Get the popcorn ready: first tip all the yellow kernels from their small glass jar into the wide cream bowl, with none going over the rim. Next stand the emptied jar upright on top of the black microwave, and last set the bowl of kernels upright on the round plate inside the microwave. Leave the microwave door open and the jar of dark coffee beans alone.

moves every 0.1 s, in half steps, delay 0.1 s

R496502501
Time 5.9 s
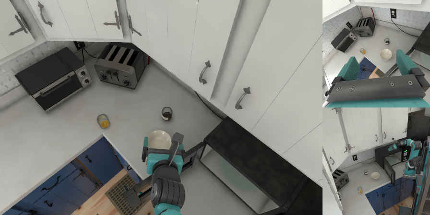C558 R499661320493547588598518499094e444616237

R495508511501494496500
R497520524502484492500
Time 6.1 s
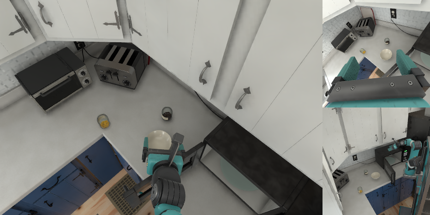C558 R499661321492547588599517500094e445616237

R499538543502472484500
R494556562503460476500
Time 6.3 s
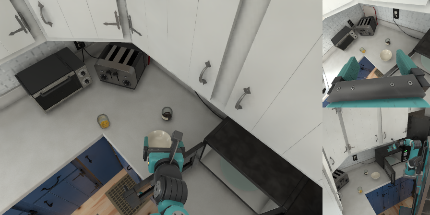C558 R499665325486547587599511510094e452615240

R483568574506456466500
R475574576507456461500
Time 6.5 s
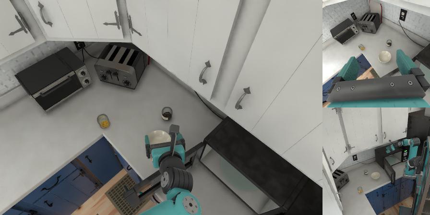C558 R498672333477547585596499527094e463614245

R461576571508460455500
R452576569509466453500
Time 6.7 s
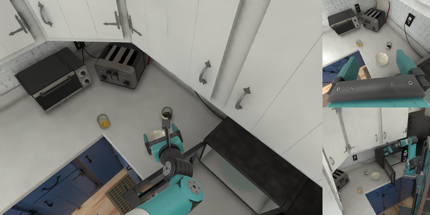C558 R496678339472548583592488538094e467614248

R439574560507470450500
R432572556506476448500
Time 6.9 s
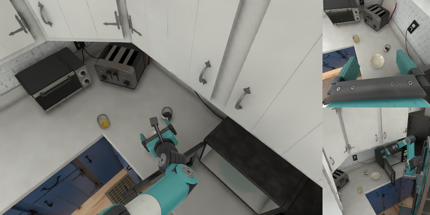C558 R491686346471551581583470548094e472615254

R427572551506480446500
R423570548506480446500
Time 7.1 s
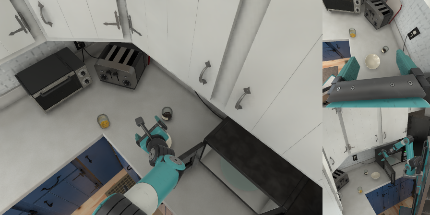C558 R483693352474554580571454554094e473615259

R420572547506478446500
R422570546506478446500
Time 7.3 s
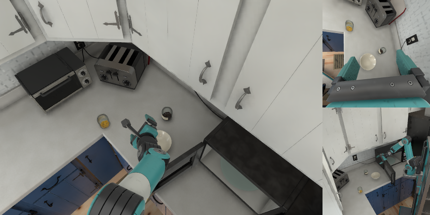C558 R475701357479557580556440557094e472616264

R424572544506476446500
R426574545506474446500
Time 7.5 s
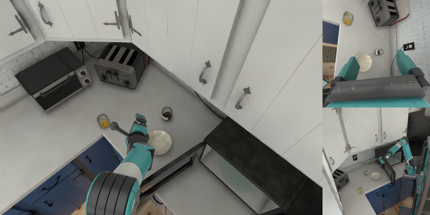C558 R467709361483558580537429560094e470618272

R426574545506472446500
R426574545508472446500
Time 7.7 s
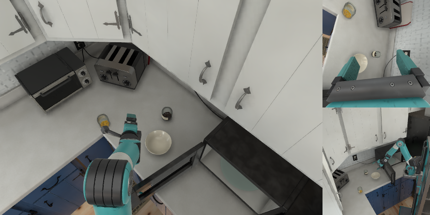C558 R460717366487559580516422561094e466621281

R429576543510470447500
R429578541510468445500
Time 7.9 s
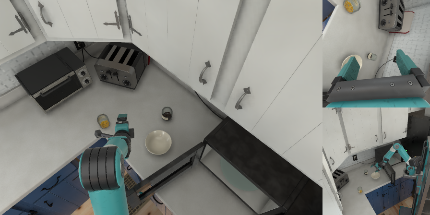C558 R450727372490558581487419557094e456629294

R428576539511468443500
R426576537513470441500
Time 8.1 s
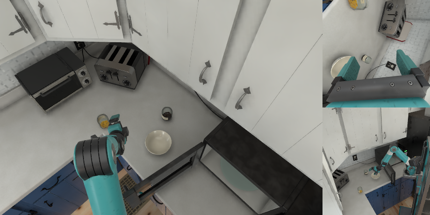C558 R443735376493557582463422551094e448637302

R425576534515472442500
R423578532516472440500
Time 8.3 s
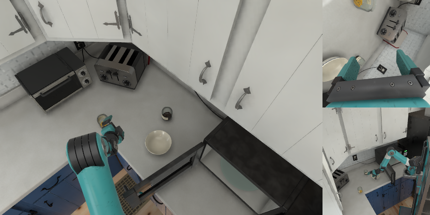C558 R435743380495553584442430541094e438645308

R422576529516474438500
R424574528517476436500
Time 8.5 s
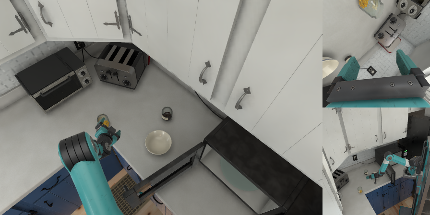C558 R429749382498550586428439533094e433651310

R424576528517480436500
R426576528518484438500
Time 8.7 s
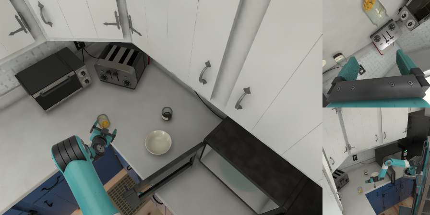C558 R421757385501545589413457523094e423663312

R432578530518486440500
R443578534518490447500
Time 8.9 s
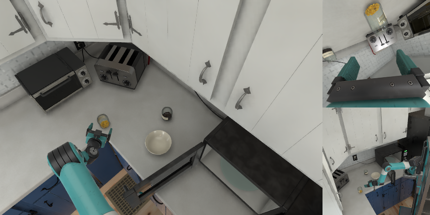C558 R412767389506536593403482513094e410683313

R460566532517494463500
R479550528513498480500
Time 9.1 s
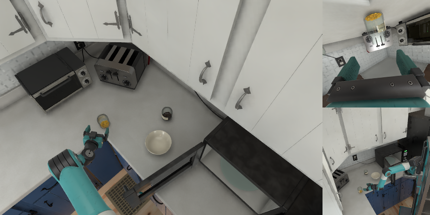C558 R408773391508531595401494510094e408691312

R491528521508500492500
hold
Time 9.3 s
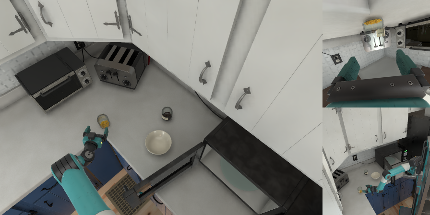C558 R406778394509526596400499510094e407701312

hold
hold
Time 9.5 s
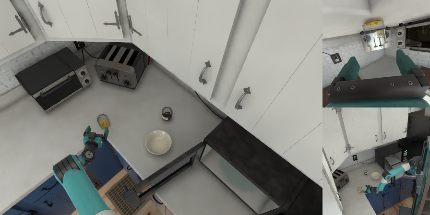C558 R406778395510525596400500510094e407704312

hold
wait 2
R495506503
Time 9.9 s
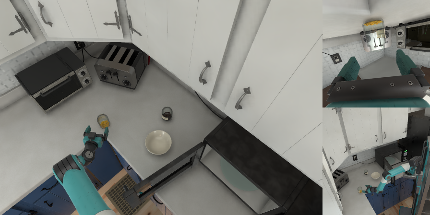C558 R406778395509525596400500510094e407704312

hold
R495504503
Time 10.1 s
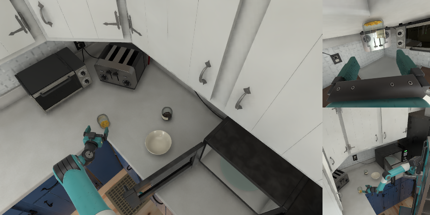C558 R406778395509525596400500510094e407704312

hold
hold
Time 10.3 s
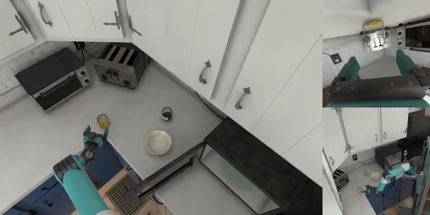C558 R406778395509526596400500510094e407704312

R500512516504500499500
R500522535511500498500
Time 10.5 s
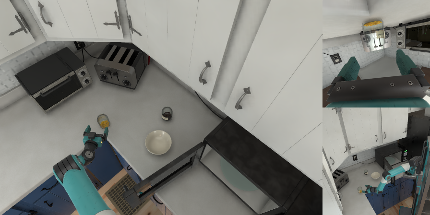C558 R406779396510524597400500510094e407706313

R502532556517500498500
R503536566521500499500
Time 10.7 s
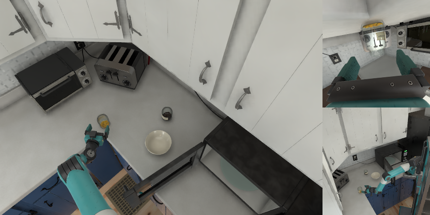C558 R406781400510521597400500510094e408710313

R507534569517500498500
R502526562513500499492
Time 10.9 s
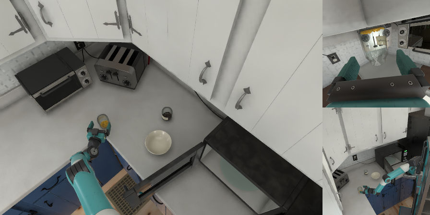C558 R408785409510512599401500510094e414726314

R499520551
R498516536502498498500
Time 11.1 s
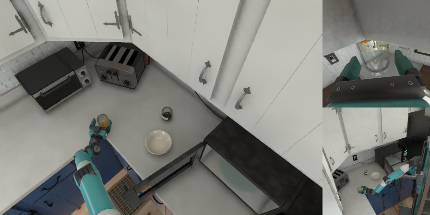C558 R408787413511510599401500511086e416731313

R496508520
hold
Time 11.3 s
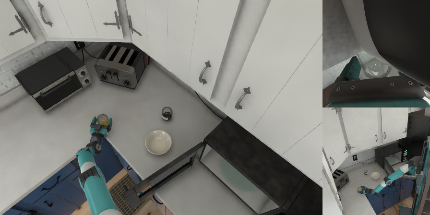C558 R408787416510509599400500510086e419738312

hold
R494506507500500500464
hold
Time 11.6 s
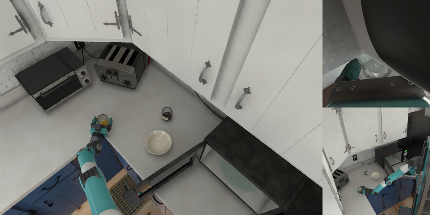C558 R408788416510509599400500510086e420739312

R495506505
hold
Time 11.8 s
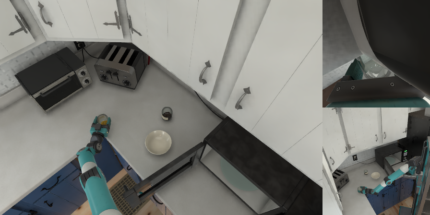C558 R408787416510509599400500510065e420739312

hold
hold
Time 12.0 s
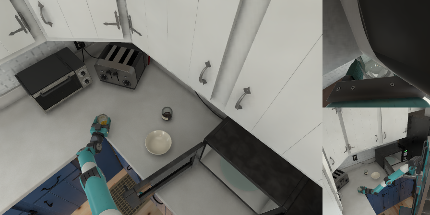C558 R408787416510509599400500510065e420739312

hold
hold
R495506503
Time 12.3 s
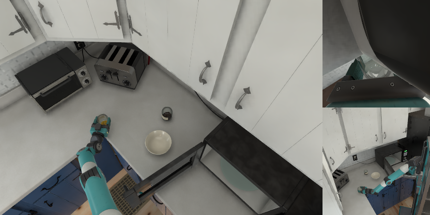C558 R408787416510509599400500510065e420739312

hold
hold
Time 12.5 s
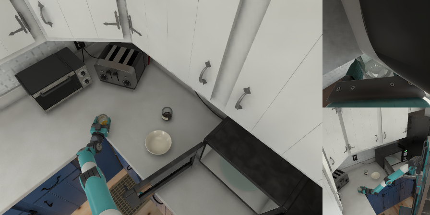C558 R408787416510509599400500510065e420739312

hold
R500484502502502502500
R509464498501506506500
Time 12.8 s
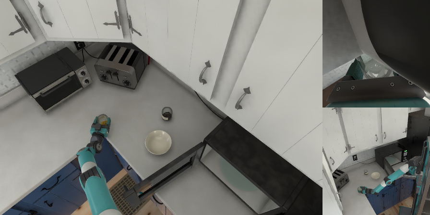C558 R408787416510509599400500510065e419736313

R528454496502514517500
R549462493502522527500
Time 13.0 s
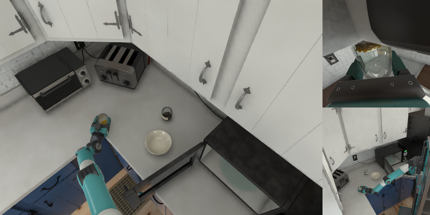C558 R410782415512509599401496512065e417728315

R564474490502528535500
R569484487505530540500
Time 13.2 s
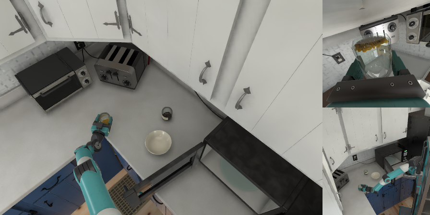C558 R415780415517510598402488518065e417725316

R571494485507532541500
R573496484510532539500
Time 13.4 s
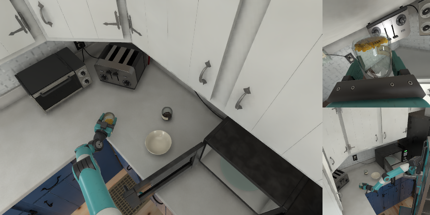C558 R422778413526512596408474529065e417720318

R574496482512532540500
R576494480514532540500
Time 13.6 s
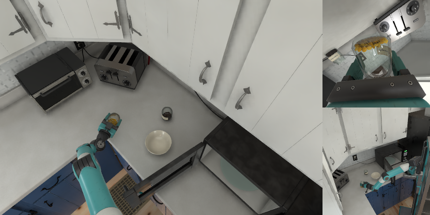C558 R430777411535514593417460538065e418718319

R574492480515532540500
R572490479516532538500
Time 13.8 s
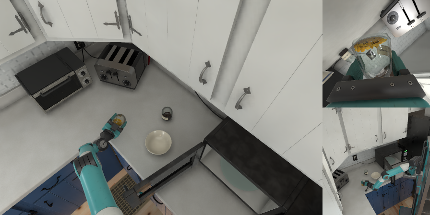C558 R441776408546516588432443546065e421714321

R575488476518532537500
R576486474520532537500
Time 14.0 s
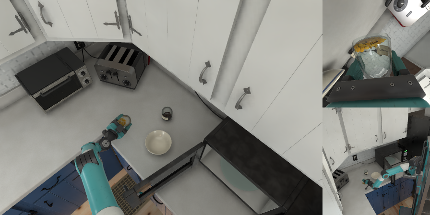C558 R449775406553518583447431549065e423711323

R574488474521532535500
R574488472521532535500
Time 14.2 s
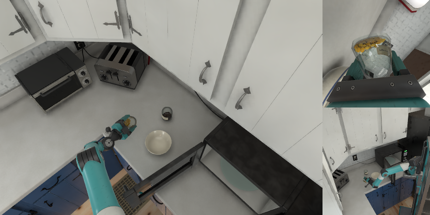C558 R456773404558520579459423549065e424709323

R575490470523532534500
R575494468525534534500
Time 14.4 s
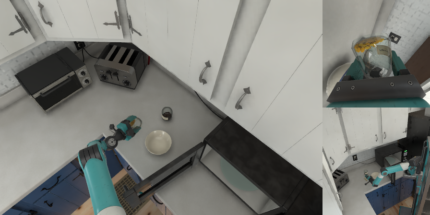C558 R466772400566523572480414546065e429703326

R571498469527534533500
R566500472528532531500
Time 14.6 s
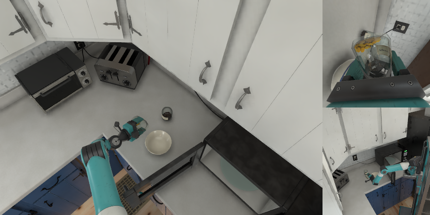C558 R474771397571525565497408539065e432701327

R559506474530530529500
R550510479533528526500
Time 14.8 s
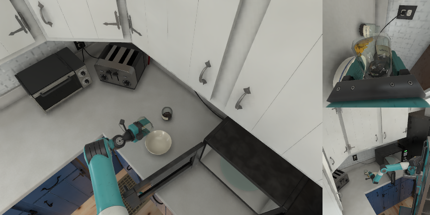C558 R482771394576527559512405528065e435700328

R530512486526520520500
R514510493519512515500
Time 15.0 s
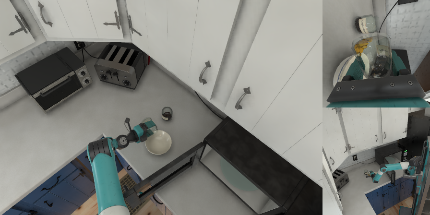C558 R486772392578527556520404518065e436700329

R503506497511506507500
hold
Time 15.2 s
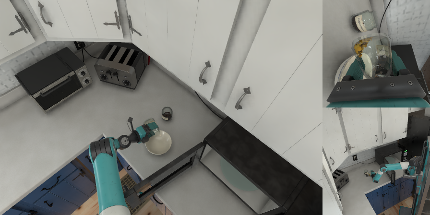C558 R488773391579528554527404510065e437701329

hold
hold
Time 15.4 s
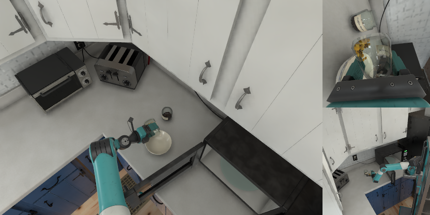C558 R488773391580528554528404508065e437701329

hold
hold
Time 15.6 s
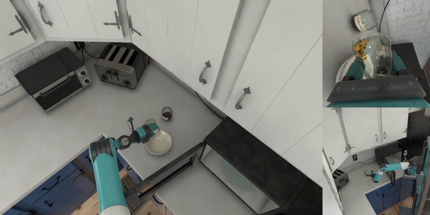C558 R488773391580528554528404508065e437701329

hold
R498502500
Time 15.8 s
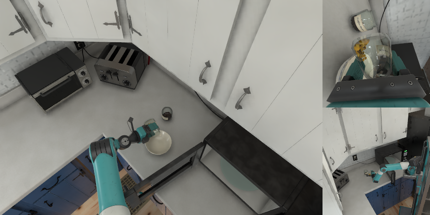C558 R488773391580528554528404508065e437701329

hold
R500502500505500503500
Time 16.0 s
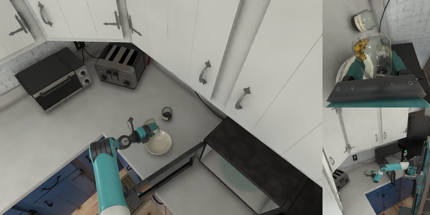C558 R488773391580528554528404508065e437701329

R500502500511502507500
R502502498518506510500
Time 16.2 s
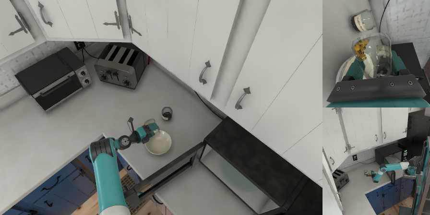C558 R488773391579528554529405506065e437701329

R507502497526508514500
R509500496531510515500
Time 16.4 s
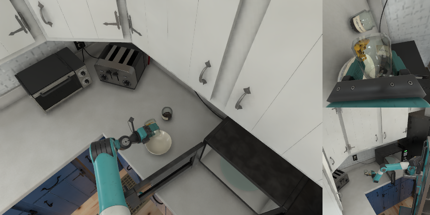C558 R488773390579527554532405500065e437701329

R508500494533510518500
R506500491533510518500
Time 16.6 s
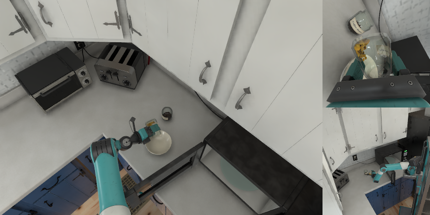C558 R490773390580526554539409485065e438702329

R507498487533510518500
R505496485533508518500
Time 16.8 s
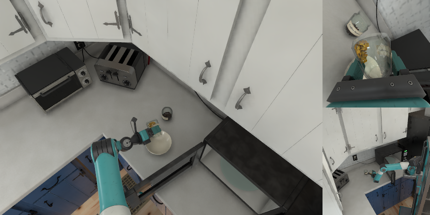C558 R491773389580525555543413476065e438702329

R504494484531508517500
R504494482533510518500
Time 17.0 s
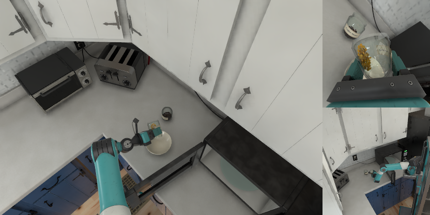C558 R492773387580524555548420464065e439701329

R504496482533510518500
R502496482533508518500
